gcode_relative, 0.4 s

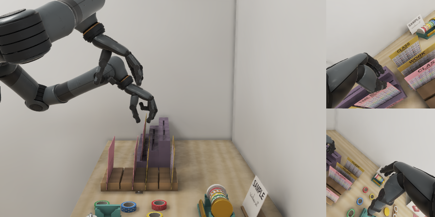R 504 -24 375, 0 0 -100, 100 0 0, 96, tips 17 -13 122, 29 106 123, 6 107 125, -18 107 121. L 587 268 198, 3 -2 -100, -100 8 -4, 21, tips 16 -28 124, 25 -66 125, 6 -65 125, -13 -40 66. Camera 541 -1160 502, 8 98 -18, 100 -8 0

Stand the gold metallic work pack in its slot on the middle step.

T1 G91 G1 X0.0 Y-0.3 Z0.0
T2 G91 G1 X6.8 Y-93.4 Z3.5 A1.2 B1.6 C0.1 S21.6
T2 M100 (thumb) 0.9 0.0 0.0
T2 M100 (ring) 0.2 -0.3 1.1
